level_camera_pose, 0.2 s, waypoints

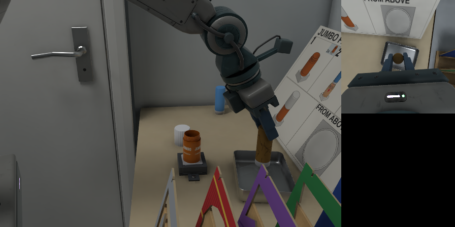R 185 298 582, 45 89 11, 23 0 -97, 29. Camera 1221, -1 41 91, 100 2 0
R546574396545589511523500403029

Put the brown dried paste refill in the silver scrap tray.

R546576396545589511523500403019
